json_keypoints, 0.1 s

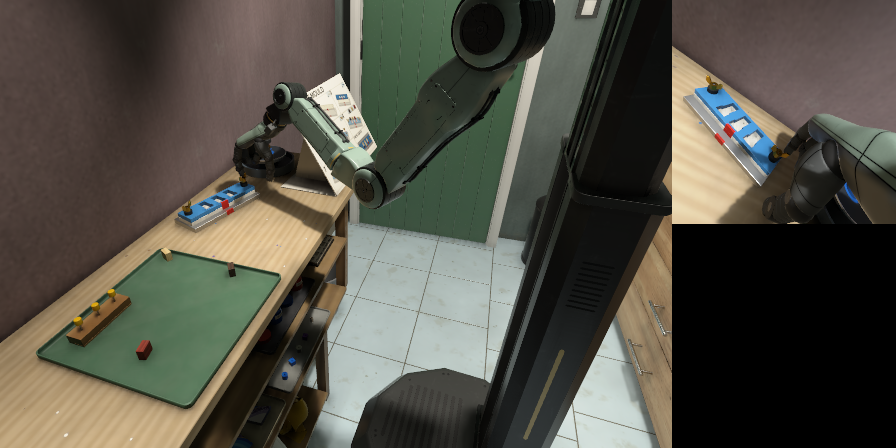R 691 -206 76, 0 0 -100, 100 -1 0, 48, tips 20 11 149, 20 104 150, 8 52 90, -13 48 80. Base. Camera 66 713 585, 32 -78 -54, -93 -37 -2
{"arm": {"points": [690.7, -206.8, 196.4, 656.5, -206.0, 76.4, 724.8, -206.6, 76.4], "thumb": [19.7, 10.7, 148.8], "index": [19.8, 103.9, 149.7], "middle": [8.0, 52.3, 89.5], "ring": [-13.5, 48.4, 79.8]}, "base": [0.0, 0.0, 0.000]}

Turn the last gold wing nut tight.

{"arm": {"points": [672.7, -207.0, 196.2, 639.0, -206.3, 76.2, 706.4, -207.1, 76.2], "thumb": [19.8, 10.8, 148.5], "index": [19.2, 101.7, 150.6], "middle": [8.0, 52.5, 89.1], "ring": [-13.4, 48.4, 79.9]}, "base": [0.1, 0.0, 0.000]}
